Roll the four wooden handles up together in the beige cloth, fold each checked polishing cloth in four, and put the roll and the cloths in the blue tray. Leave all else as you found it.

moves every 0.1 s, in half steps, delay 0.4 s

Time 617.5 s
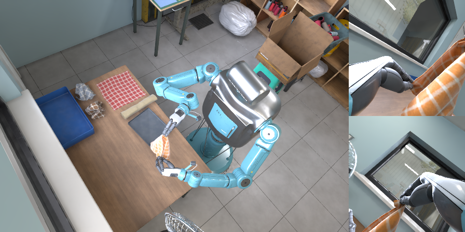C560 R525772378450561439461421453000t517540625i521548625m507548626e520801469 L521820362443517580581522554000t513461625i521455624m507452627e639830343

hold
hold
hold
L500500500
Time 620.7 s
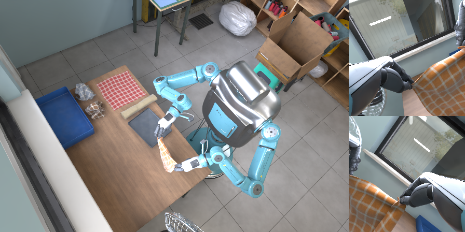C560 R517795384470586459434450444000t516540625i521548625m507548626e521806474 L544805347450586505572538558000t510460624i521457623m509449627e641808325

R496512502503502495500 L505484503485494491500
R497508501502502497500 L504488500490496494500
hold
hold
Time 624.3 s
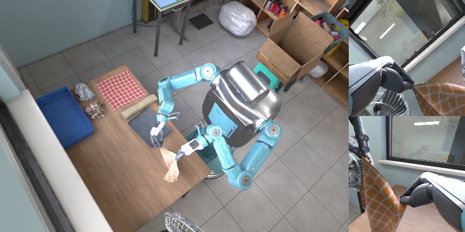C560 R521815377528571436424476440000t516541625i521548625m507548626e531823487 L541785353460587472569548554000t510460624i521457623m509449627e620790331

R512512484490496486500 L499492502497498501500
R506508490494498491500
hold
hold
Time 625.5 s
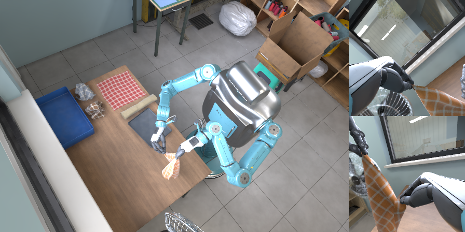C560 R526819372544556429423482439000t516542624i522552625m505551625e535829486 L541782354461586468567550554000t510460624i521457623m509449627e618788332

Rm500502500
hold
hold
hold
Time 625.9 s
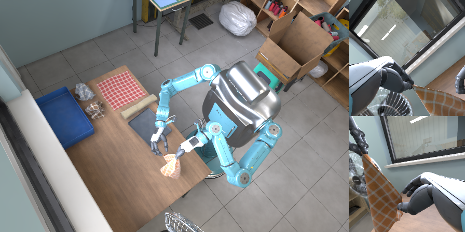C560 R526819372544555429423482438036t515521625i521571626m504573625e535828487 L541782354461586468567550554000t510460624i521457623m509449627e618788332

hold
R493504507498500496500t500501500
R487508518494498491500
R481512523490498489500
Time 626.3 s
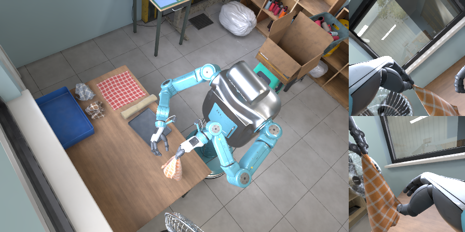C560 R526819372544555429423482438036t515521624i521572625m504572625e535828487 L541782354461586468567550554000t510460624i521457623m509449627e618788332

R478516524489498488500
R480520525488498485500
R479524527486498484500
R480528525486498484500
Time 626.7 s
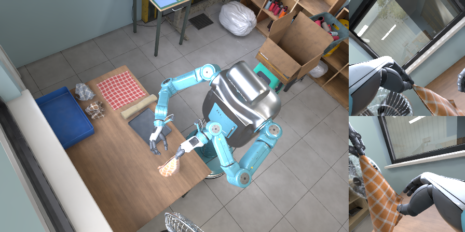C560 R524820375547550428423484438036t515522624i521572625m504572625e535829491 L541782354461586469567550554000t510460624i521457623m509449627e618788332

R479530522487498483500
R482530517487498483500
R486530515489498484500
R490530513491498485500
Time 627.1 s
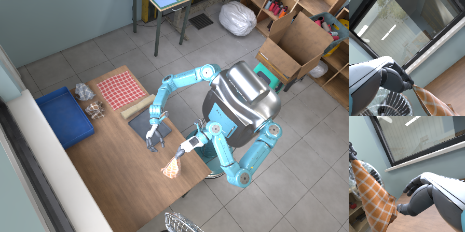C560 R519825381554537424422486438035t515522624i521572625m504572625e537829498 L541782354461586469567550554000t510460624i521457623m509449627e618788332

R492524509493498489500
R497514505494500494500
hold
R500500500500500500500
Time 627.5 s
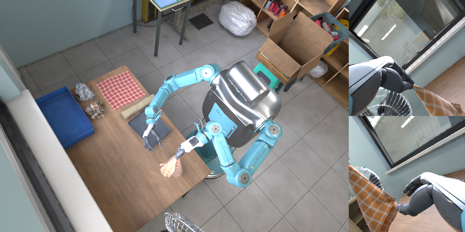C560 R516831384558524422422491438035t515522624i521572625m504572625e541833499 L541782354461586469567550554000t510460624i521457623m509449627e618788332

hold
hold
hold
hold
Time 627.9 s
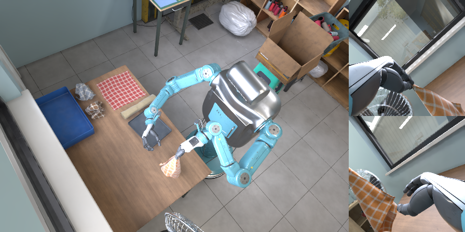C560 R516832385559521422422491438035t515522624i521572625m504572625e543835498 L541782354461586468567550554000t510460624i521457623m509449627e618788332

hold
hold
hold
hold
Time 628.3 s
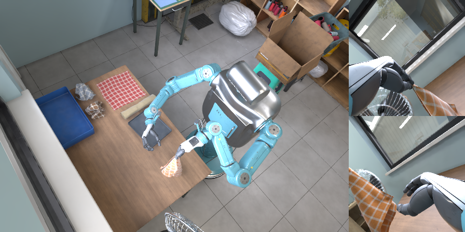C560 R516833385559521422422491438035t515522624i521572625m504572625e543834498 L541782354461586468567550554000t510460624i521457623m509449627e618788332

hold
hold
hold
hold
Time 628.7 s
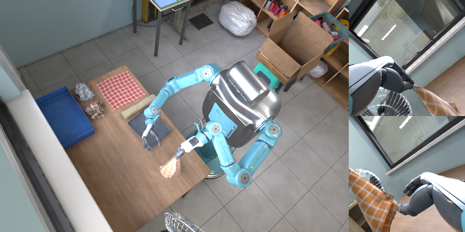C560 R516832385559521422422491438035t515522624i521572625m504572625e543834498 L541782354461586468567550554000t510460624i521457623m509449627e618788332

hold
hold
hold
hold
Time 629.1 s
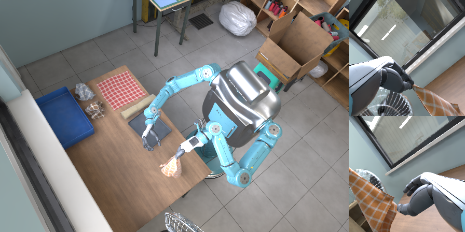C560 R516832385559521422422491438035t515522624i521572625m504572625e543834498 L541782354461586468567550554000t510460624i521457623m509449627e618788332

hold
hold
hold
hold
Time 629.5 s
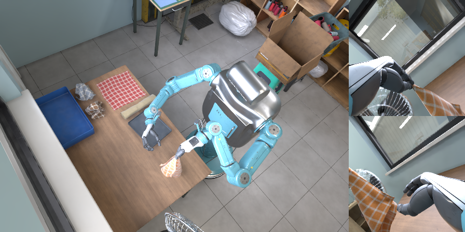C560 R516832385559521422422491438035t515522624i521572625m504572625e543834498 L541782354461586468567550554000t510460624i521457623m509449627e618788332

hold
hold
hold
hold
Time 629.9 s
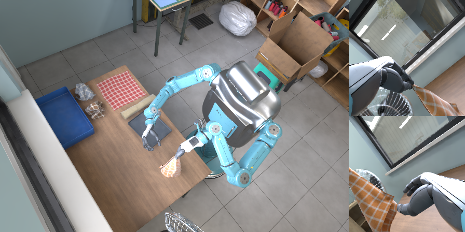C560 R516832385559521422422491438035t515522624i521572625m504572625e543834498 L541782354461586468567550554000t510460624i521457623m509449627e618788332

hold
hold
hold
hold
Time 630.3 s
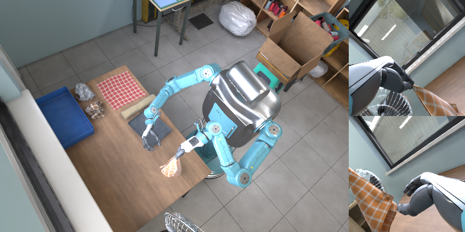C560 R516832385559521422422491438035t515522624i521572625m504572625e543834498 L541782354461586468567550554000t510460624i521457623m509449627e618788332

hold
hold
hold
hold
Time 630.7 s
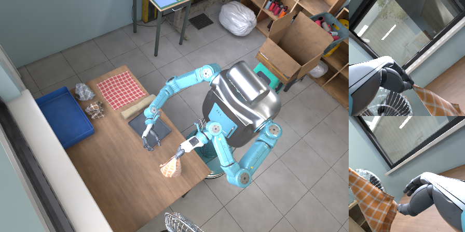C560 R516832385559521422422491438035t515522624i521572625m504572625e543834498 L541782354461586468567550554000t510460624i521457623m509449627e618788332

hold
hold
hold
hold
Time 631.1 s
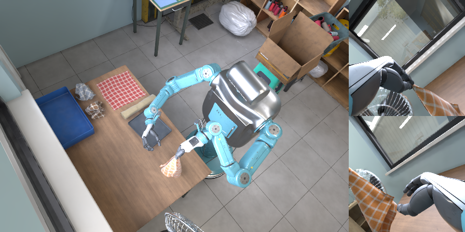C560 R516832385559521422422491438035t515522624i521572625m504572625e543834498 L541782354461586468567550554000t510460624i521457623m509449627e618788332

hold
hold
L500500500500502500500
R500500500500498500500 L500500500500506500500
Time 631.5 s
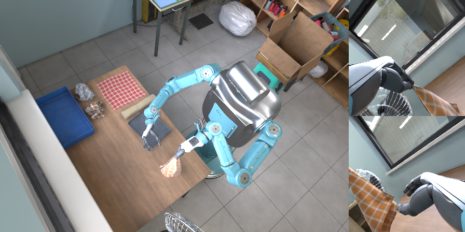C560 R516832385559521422422491438035t515522624i521572625m504572625e543834498 L541782354461586468567550554000t510460624i521457623m509449627e618788332

R500500500499496502500 L501500498500512500500
R498500499 L499500497500516500500
R498500499499498502500 L501498498500518500500
R498498499499496502500 L500498500500520500500
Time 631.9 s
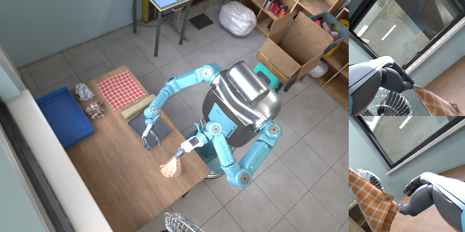C560 R516833385560521423422491438035t515522624i521572625m504572625e543834498 L541782354460586469568550553000t510460624i521457623m509449627e618788332

R498498499497494501500 L500500500500520500500e525502483
R498500499497494501500 L501502498500522500500
R498500499499496502500 L501500498500524500500
R498498499498496503500 L501498498500526500500
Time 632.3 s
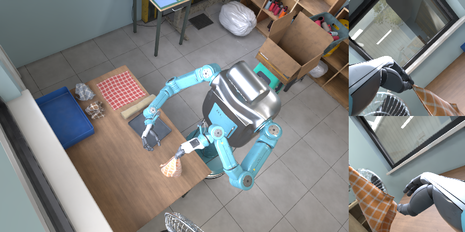C560 R516832385561521424424490436035t515522624i521572625m504572625e543835497 L541782354456586475575550543000t510460624i521457623m509449627e623790329

R497498501498494503500 L501498498500528500500
R497500501498494503500 L499502497500530500500
R498500499498494503500 L499502497500530500500
R498500499497494501500 L500500496500530500500
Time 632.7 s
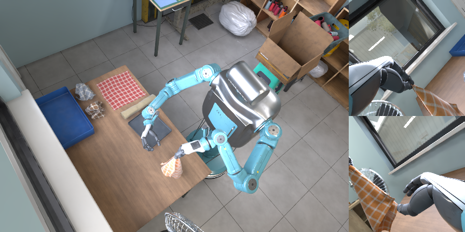C560 R515832384564520426427487433035t515522624i521572625m504572625e543835495 L541782354453586482581550530000t510460624i521458623m509449627e629791325

R497498501497494501500 L500500496500528500500
R497498501498494503500 L501500498500528500500
R498498499498494503500 L501500498501528498500
R498500499498494503500 L498498499503528499500
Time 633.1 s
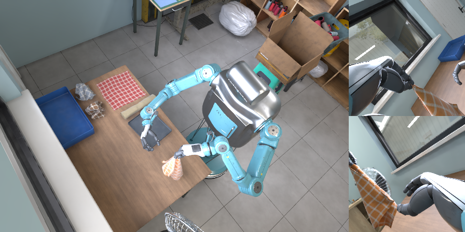C560 R515832384567520428430485430035t515522624i521572625m504572625e543835493 L541782354451587493586550511000t510460624i521458623m509449628e635792322

R498500499499494502500 L499498497502526501500
R498498499499496502500 L499500497500522500500
R498500499499496502500 L499500497500520500500
R497500501499496502500 L498500499500520500500
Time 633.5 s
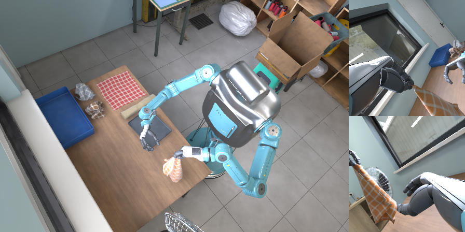C560 R515832385570521431434482427035t515522624i521572625m504572625e542835490 L541782354451587504587550493000t509460624i521458623m509448628e639793321

R498500499497496501500 L500500500500518500500
R498498499497496501500 L500500500500516500500
L498500499500514500500
L498500499500510500500
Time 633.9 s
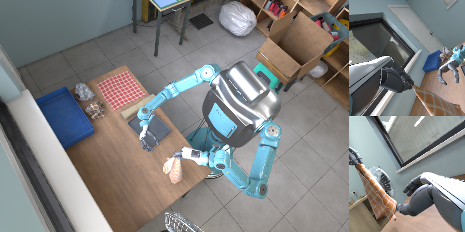C560 R514832385572521433436481425035t515522624i521572625m504572625e541835489 L541782353452587512584550479000t509460624i521458622m509448628e640793321

L500500500
hold
hold
hold
